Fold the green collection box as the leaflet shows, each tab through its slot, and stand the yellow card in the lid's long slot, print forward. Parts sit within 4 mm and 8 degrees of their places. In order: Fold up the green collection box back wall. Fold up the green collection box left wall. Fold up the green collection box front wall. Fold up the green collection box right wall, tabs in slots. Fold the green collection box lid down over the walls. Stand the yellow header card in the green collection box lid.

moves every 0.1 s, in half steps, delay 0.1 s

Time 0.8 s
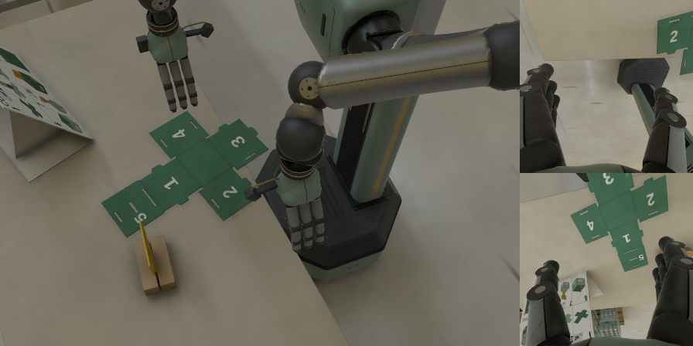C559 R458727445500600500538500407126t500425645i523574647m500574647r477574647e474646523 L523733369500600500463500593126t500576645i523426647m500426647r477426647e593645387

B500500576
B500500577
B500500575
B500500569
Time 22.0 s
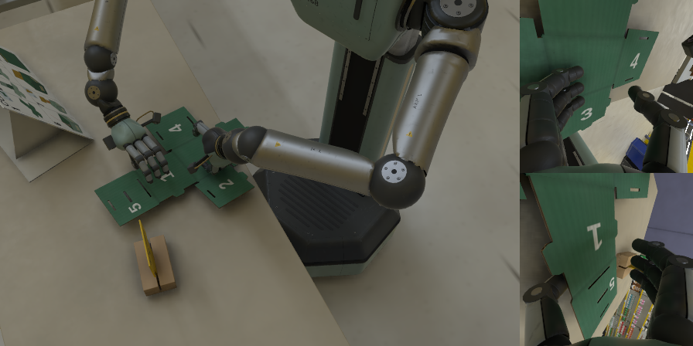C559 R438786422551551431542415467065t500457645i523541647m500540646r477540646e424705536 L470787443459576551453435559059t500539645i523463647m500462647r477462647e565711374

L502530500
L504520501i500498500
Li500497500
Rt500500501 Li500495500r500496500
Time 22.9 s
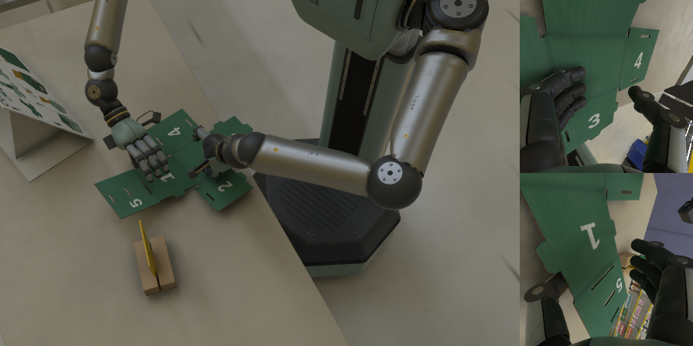C559 R438786423551551431544415470064t500457645i523539646m500539646r477539646e424705536 L470791443459576550453435560055t500539645i523466646m500466646r477466646e564713375

R505482517488482520500t500500499i500495500m500495500r500495500 Li500490501m500491501r500492501
R506484518488484520500t500499499i500495500m500495500r500495500
R506486518488482518500i500495500m500495500r500495500 Li500489501m500490501r500491501
R506486520488482518500i500495500m500495500r500495500 Li500489501m500490501r500491501
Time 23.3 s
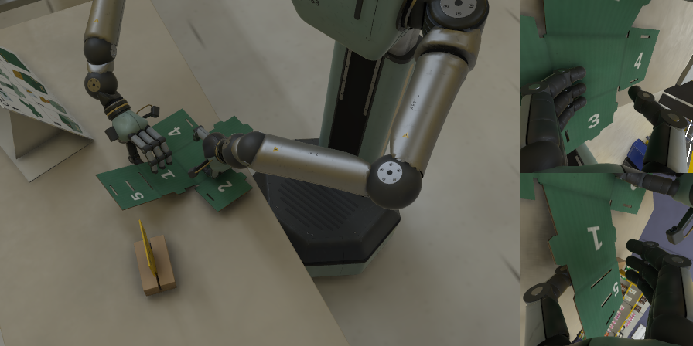C559 R439783427553552433559421484060t500456645i523533647m500533646r477533646e424702539 L469791443459576550453435560056t500539645i523466646m500465646r477465646e564713375

R506486518488482520500i500495500m500495500r500495500 Li500488501m500489501r500490501
R508488518488482520500i500495500m500495500r500495500 Li500488501
R509488516488484518500i500495500m500495500r500495500 Li500488501m500489501r500490501
R509490514488484518500t500501500i500495500m500496500r500496500 Li500488500m500489501
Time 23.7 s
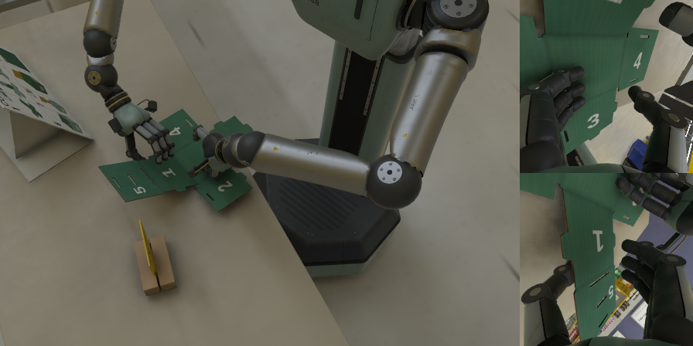C559 R440780431554553435571429500056t500454645i523527647m500527646r477527646e424698542 L469791443459576550453435560057t500539645i523464646m500464646r477464646e564713375

R510492512488482518500i500495500m500496500r500496500 L506518499i500487500m500489501r500490501
R510492512488482518500i500495500m500496500r500496500 L506518499i500487501m500489501
R510492512488482518500i500495500m500496500r500496500e500486502 Lm500489501r500490502
R510492510486482518500i500495500m500496500r500496500e500482500 Li500487501
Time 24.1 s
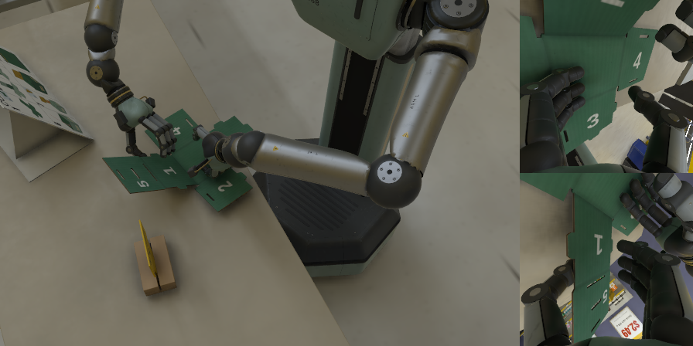C559 R442779434555555437578440516051t500454645i523522647m500522646r477522646e424696544 L469791443459576550453435560058t500539645i523464646m500463646r477463646e564713375

R510492510486484518500i500495500m500496500r500496500e498488502 Lm500489501r500490502
R508494510488484520500i500495500m500496500r500496500 Lm500489501r500490501
R509494508488482520500i500495500m500496500r500496500
R509494508488482518500i500495500m500496500r500496500 Li500487501
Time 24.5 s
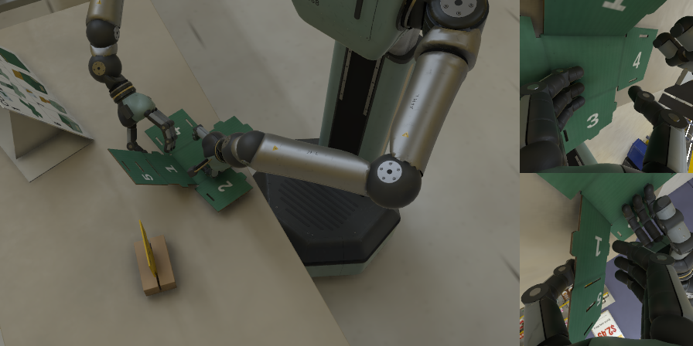C559 R444778436555556438583454531046t500454645i523516647m500518646r477518646e424693545 L469791443459576550453435560058t500539645i523463647m500463647r477463647e563713375

R509494508488482518500i500495500m500496500r500496500
R509496508488482518500i500495500m500496500r500496500
R511496508488482518500i500495500m500496500r500496500 Lm500489501
R511496508488482520500i500495500m500496500r500496500 Li500487500r500490501
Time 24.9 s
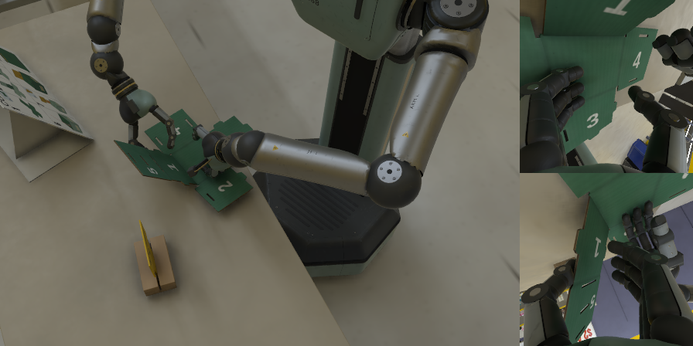C559 R445777438555558440583469546042t500454645i523510647m500513646r477513646e424691546 L469791443459576550453435560059t500539645i523463647m500463647r477463647e564713375

R511496508486482519500i500495500m500495500r500495500
R511496508486482518500m500495500r500495500e504504509
R509498508488484516500m500495500r500495500
R505500503494490511500t500503500i500499499m500500499r500500499
